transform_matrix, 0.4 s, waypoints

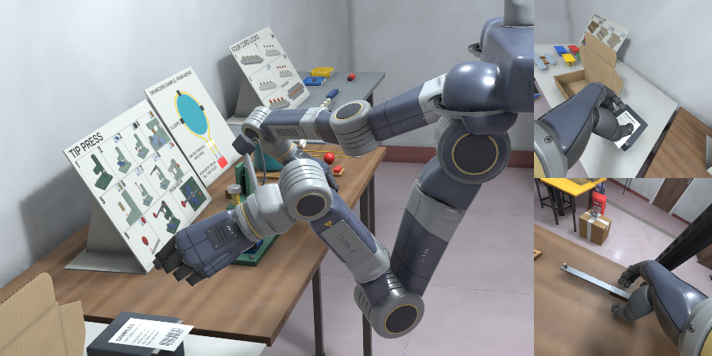R 523 -365 18, 1 -26 -97, -100 -3 0, 42, tips 15 18 124, 24 75 125, 6 75 125, -10 40 66, -22 39 60. L 491 412 211, 72 -33 -62, -42 -91 0, 19, tips 15 -23 125, 15 -71 125, 6 -44 74, -10 -40 66, -22 -39 60. Base. Camera -61 1361 714, 36 -87 -33, -93 -36 -6
right matrix: 0.030 -0.999 0.012 0.523 -0.965 -0.032 -0.261 -0.365 0.261 -0.004 -0.965 0.018; gripper: 0.042; thumb: 0.015 0.018 0.124; index: 0.024 0.075 0.125; middle: 0.006 0.075 0.125; ring: -0.010 0.040 0.066; little: -0.022 0.039 0.060
left matrix: 0.558 -0.419 0.716 0.491 -0.259 -0.908 -0.330 0.412 0.788 -0.001 -0.615 0.211; gripper: 0.019; thumb: 0.015 -0.023 0.125; index: 0.015 -0.071 0.125; middle: 0.006 -0.044 0.074; ring: -0.010 -0.040 0.066; little: -0.022 -0.039 0.060
base: 0.000 0.000 0.000

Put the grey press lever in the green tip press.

right matrix: 0.030 -0.999 0.012 0.523 -0.965 -0.032 -0.261 -0.366 0.261 -0.004 -0.965 0.018; gripper: 0.026; thumb: 0.015 0.026 0.124; index: 0.024 0.066 0.125; middle: 0.006 0.066 0.125
left matrix: 0.558 -0.419 0.716 0.491 -0.258 -0.908 -0.331 0.412 0.789 0.000 -0.615 0.211; index: 0.015 -0.070 0.125; ring: -0.010 -0.041 0.066; little: -0.021 -0.039 0.060
